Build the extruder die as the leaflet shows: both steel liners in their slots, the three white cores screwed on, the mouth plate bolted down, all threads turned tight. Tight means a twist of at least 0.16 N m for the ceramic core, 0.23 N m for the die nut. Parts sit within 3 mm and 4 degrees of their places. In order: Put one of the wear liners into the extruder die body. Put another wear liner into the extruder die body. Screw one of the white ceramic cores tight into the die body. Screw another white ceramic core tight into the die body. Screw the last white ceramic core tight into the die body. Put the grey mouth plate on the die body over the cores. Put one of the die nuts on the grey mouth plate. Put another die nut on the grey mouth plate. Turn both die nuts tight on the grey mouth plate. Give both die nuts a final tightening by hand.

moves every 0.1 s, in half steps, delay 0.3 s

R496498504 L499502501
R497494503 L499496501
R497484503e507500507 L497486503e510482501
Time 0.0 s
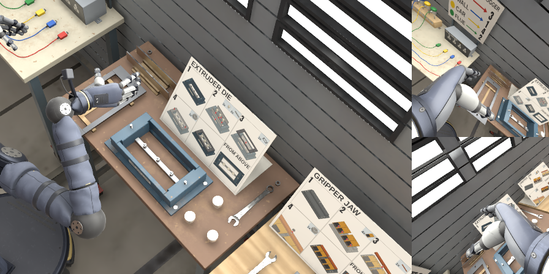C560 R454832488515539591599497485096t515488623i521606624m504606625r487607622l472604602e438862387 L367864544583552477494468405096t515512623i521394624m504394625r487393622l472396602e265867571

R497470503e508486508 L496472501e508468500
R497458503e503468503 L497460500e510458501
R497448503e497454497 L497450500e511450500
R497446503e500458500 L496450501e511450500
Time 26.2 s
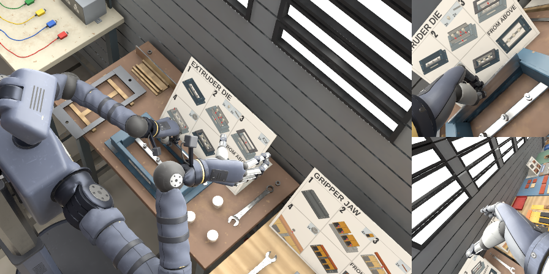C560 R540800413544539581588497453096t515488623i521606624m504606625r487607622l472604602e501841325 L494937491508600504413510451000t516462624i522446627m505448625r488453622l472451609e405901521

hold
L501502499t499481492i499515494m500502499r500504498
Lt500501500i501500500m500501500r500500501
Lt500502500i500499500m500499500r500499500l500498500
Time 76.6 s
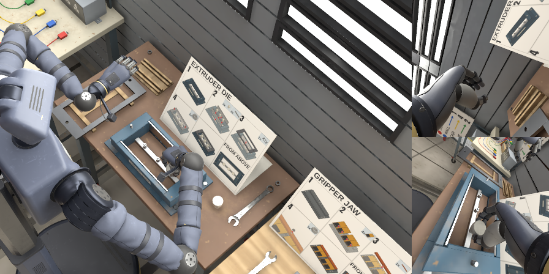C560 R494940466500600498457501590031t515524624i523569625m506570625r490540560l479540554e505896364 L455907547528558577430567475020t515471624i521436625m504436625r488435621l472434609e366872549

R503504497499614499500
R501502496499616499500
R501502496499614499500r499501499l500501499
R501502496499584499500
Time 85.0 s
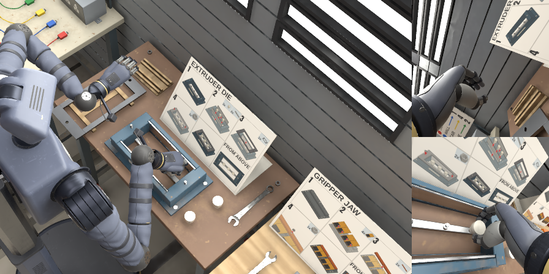C560 R494940466499600501593500538031t516524624i524570625m506569625r490542556l478541551e471923378 L455907546527558577430567475020t515471624i521436625m504436625r488435621l472434609e366872549

R503504497500410500500t500498500i500502500m500502500l500499500
R501504496500390500500t500497500i500503500m500503500
R503502497500388503500t500496500i500504500m500504500
R501502499500386503500t500497500
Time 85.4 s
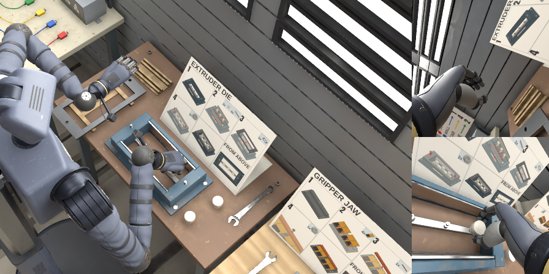C560 R494940466500600500587500549033t516522624i524570626m506570626r490543556l478542551e473921375 L455907547528558577430567475020t515471624i521436625m504436625r488435621l472434609e366872549

R501502499501386501500m500503500r500499501l501500501
R503502497503388503500r500500503
R503502497501390504500r500499504l501499505e557464551
R504502499500390503500t499500500r500498507l500499504
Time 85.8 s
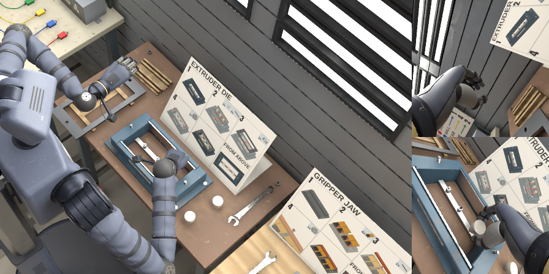C560 R494940466500600498522501598041t516519624i524575626m506574626r490543556l478541551e493907361 L455907546528558577430567475020t515471624i521436625m504436625r488435621l472434609e366872549

R501502501500388503500l500499506
R500502500500386503500r500500504
R500502500500384503500r500500502l501500504
R501500499501384501500r500500502l501500502
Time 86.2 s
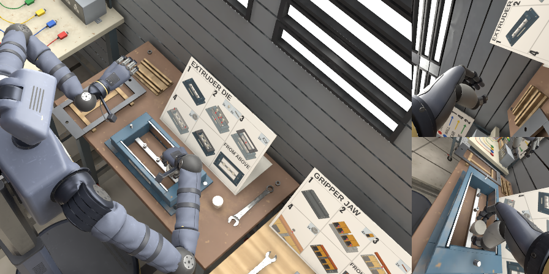C560 R494940465501600499443501582042t516518624i524575626m506576626r490541560l478540555e506897367 L455907546527558577430567475020t515471624i521436625m504436625r488435621l472434609e366872549

R501500499500390500500t500503500i500496500m501496500
R501500499499426501500t500505500i500494500m501494500
R501502499497468500500t500505500i500494500
R500502497499494499500t500504500i500494500m500494500
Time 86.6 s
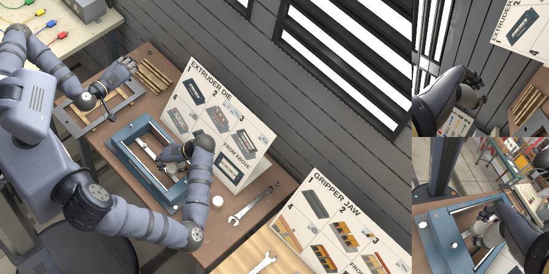C560 R494940466500600500401500511042t515518624i524575626m506576626r490540565l479539559e511894387 L455907546527558577430567475020t515471624i521436625m504436625r488435621l472434609e366872549

R500502497500508500500t500504499i500498499m500497499
R501504499500540500500t501514497i499494498m499494497r500500498l500500498
R501504499500576500500t503524493i498490497m499490495r500500497
R503502497501596501500t503525493i498489497m499489496l501500497
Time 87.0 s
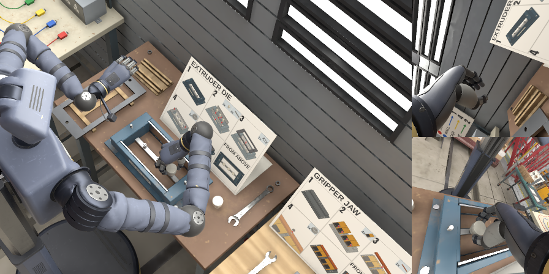C560 R494940466501600500402501479033t515521625i524569626m507570626r490540566l479539560e512892395 L455907546527558577430567475020t515471624i521436625m504436625r488435621l472434609e366872549

R501502496501600501500t503525493i498487497m500488496r500500497
R500502497500600500500r500500497l501501498
R501502499500600500500l500500498
R503502497501600499500r500500497l500500498
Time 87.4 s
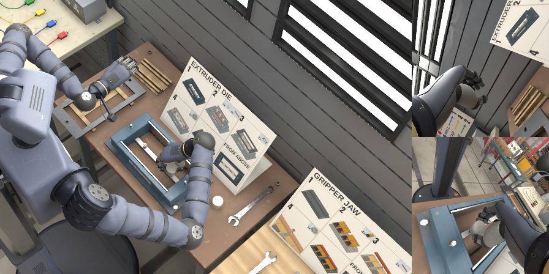C560 R494940466500600499406500535030t514524624i523569625m506569625r490540563l479539557e509895379 L455907546528558577430567475020t515471624i521436625m504436625r488435621l472434609e366872549

R503502497501598499500
R503504497501598499500r500501497l500501498
R503504497501600499500e446552494
R501502496501600499500
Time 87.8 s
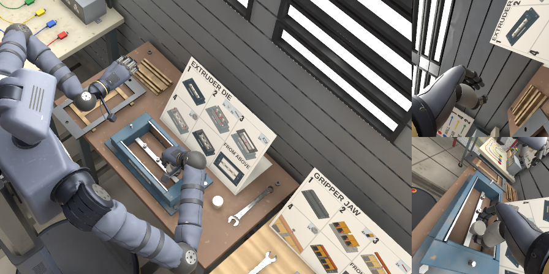C560 R494940466500600499447501585030t514524624i524569625m506569625r490540560l479540555e506897366 L455907547528558577430567475020t515471624i521436625m504436625r488435621l472434609e366872549

R501502496500596500500t503520495i499490498m499490497l500500499
R503502497500566500500t501507499i500496499m500496499
Rt500499500i500501500m500501500r500500501l500500501
R503504497499472499500t501498500i499502500m500502500l500500501
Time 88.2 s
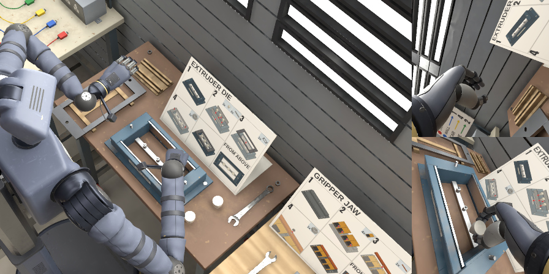C560 R494940466499600500518500598030t514524624i524569625m506570625r490541558l479541553e495904360 L455907546527558577430567475020t515471624i521436625m504436625r488435621l472434609e366872549

R503504497499430499500t502497500i499503500m500503500
R503504497500410500500t501496500i500504500m500504500
R503504497500406500500t500496500i500504500r500500502l500500502
R503502497500406500500l500500503e548468540
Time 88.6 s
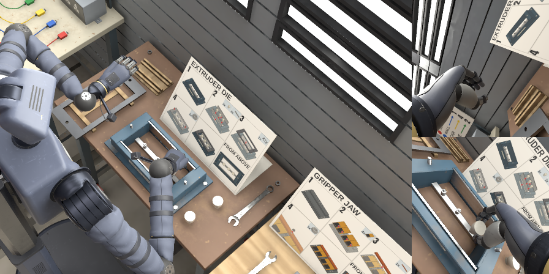C560 R494940466499600500537500593034t514522624i524570626m506571626r490541558l478541553e491908361 L455907547528558577430567475020t515471624i521436625m504436625r488435621l472434609e366872549

R501502499501406501500t500499500r499501504
R500502497500406503500t501500500r500500504
R501502499500406503500l500500502
R500502500500406503500r500500502
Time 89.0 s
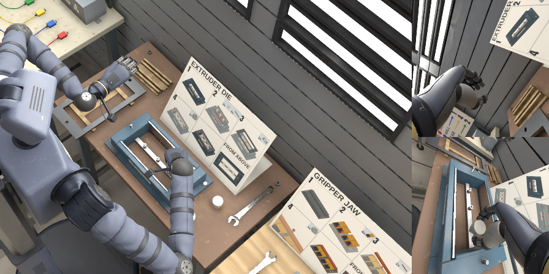C560 R494940466501600499471501596042t514518624i524575626m506575626r490541560l478540555e504897362 L455907546527558577430567475020t515471624i521436625m504436625r488435621l472434609e366872549

R500502500500410500500t500504500i500496500m500496500r500499503l501499503
R500502500500438500500t500511500i500489500m500489500
R500502497499474501500t500506499i500497499m500497499r500500501l501499501
Rt500499500i500497500m500497500
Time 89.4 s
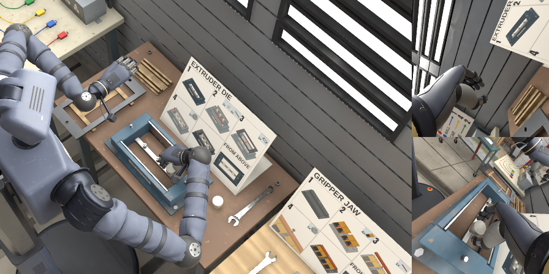C560 R494940466500600500416500555042t515518624i523575626m506575626r490541564l478540557e510894375 L455907546527558577430567475020t515471624i521436625m504436625r488435621l472434609e366872549

R501504496500502500500t501509498i500495499m500496498
Rt502519496i499490498m500490497r500500497l500500498
Rt503527492i499487496m500487495
Rr500500497l501500497
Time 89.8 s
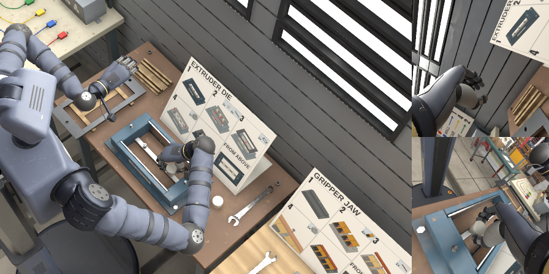C560 R494940466500600499404500529034t515522624i524571625m506571625r490540566l479539559e511893382 L455907547527558577430567475020t515471624i521436625m504436625r488435621l472434609e366872549

Rt503526492i498487496m499487495r500500497
R501502499500504500500i498487497r500500497l501501498
R501502499500522500500r500500497l500500498
R501502499500546500500
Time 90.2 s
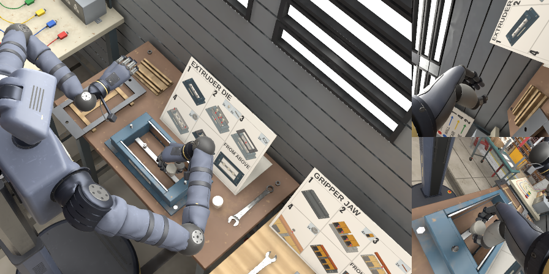C560 R494940466500600500405500530030t515524624i524568625m507569625r490540563l479539557e511893382 L455907547527558577430567475020t515471624i521436625m504436625r488435621l472434609e366872549

R501502499500558500500r500501497l500500498
R501502499501560501500
R503502500503558500500t508526492l500501498
R503502500501558499500t510525492m499486495r499501498l500501498
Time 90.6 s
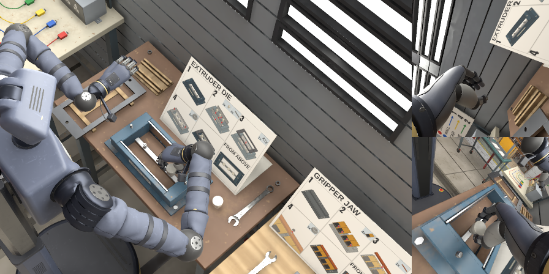C560 R494940465500600499414501551030t512524624i525567625m506569625r490540560l479539554e510894378 L455907546528558577430567475020t515471624i521436625m504436625r488435621l472434609e366872549

R506502500500560500500
R506502500500562500500t512526492l500501499
R504502499500562500500t515525492m500485495r500502499
R504502499501560499500
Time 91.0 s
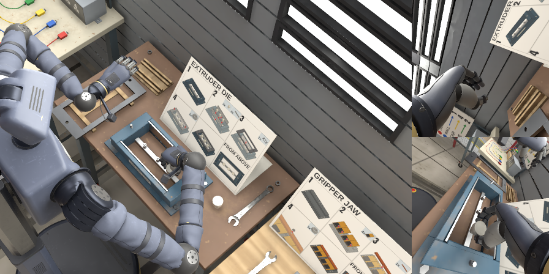C560 R494940466500600499444500583029t509524624i525566625m506570625r490541557l478541552e507895367 L455907546528558577430567475020t515471624i521436625m504436625r488435621l472434609e366872549

R499502496500480500500t519525493i495487496e507504530
R497502494t520525492m499488495
Rt518525492i496484495m499488496
hold
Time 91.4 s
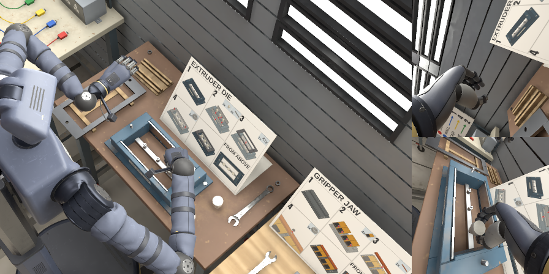C560 R494940466500600500477500597027t506525623i526568626m507568625r490543556l478541551e504897361 L455907547527558577430567475020t515471624i521436625m504436625r488435621l472434609e366872549

hold
R490502490499502501500t509515497i498491498m500494498
R489502489t501501500i500499500m500499500
R487502490497502503500t500499500i500501500m500501500
